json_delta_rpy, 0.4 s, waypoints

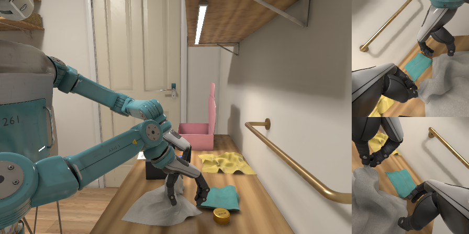R 593 -6 44, 2 0 -100, 97 24 2, 52, tips 15 13 124, 21 80 125, 4 80 125. L 566 138 68, 0 0 -100, -98 20 0, 0, tips 15 -39 125, 22 -50 126, 4 -46 125. Base. Camera 600 -537 378, -7 98 -19, 100 7 0

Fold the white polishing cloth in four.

{"right": {"position": {"x": -0.3, "y": 1.1, "z": -23.9}, "rotation": {"roll": 0.0, "pitch": 0.0, "yaw": -0.4}, "thumb": {"thumb_x": -0.1, "thumb_y": 0.5, "thumb_z": 0.0}, "index": {"index_x": 0.0, "index_y": -0.7, "index_z": 0.0}, "middle": {"middle_x": 0.0, "middle_y": -0.2, "middle_z": 0.0}}, "left": {"position": {"x": 0.0, "y": 0.1, "z": -0.1}, "thumb": {"thumb_x": 5.8, "thumb_y": -40.3, "thumb_z": -22.9}, "index": {"index_x": -3.3, "index_y": 27.3, "index_z": -15.0}, "middle": {"middle_x": 2.0, "middle_y": 12.5, "middle_z": -8.1}}}
